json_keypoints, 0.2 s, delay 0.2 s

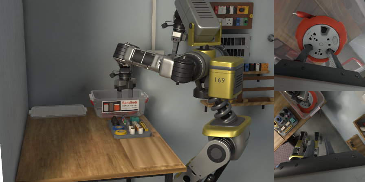R 270 -182 323, 16 5 -99, 26 -96 -1, 30. L 485 -46 69, 0 0 -100, -31 -95 0, 60. Base. Camera -572 1674 594, 48 -85 -23, -87 -50 1
{"right": {"points": [250.3, -187.6, 441.3, 263.0, -157.6, 323.1, 276.2, -205.7, 322.8]}, "left": {"points": [485.3, -46.0, 188.8, 472.7, -84.4, 68.9, 497.3, -7.9, 68.7]}, "base": [0.0, 0.0, 0.000]}

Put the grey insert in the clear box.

{"right": {"points": [250.0, -187.5, 441.4, 262.7, -157.5, 323.3, 275.9, -205.6, 323.0]}, "left": {"points": [465.0, -17.0, 254.4, 450.8, -52.3, 134.5, 478.9, 17.6, 134.3]}}
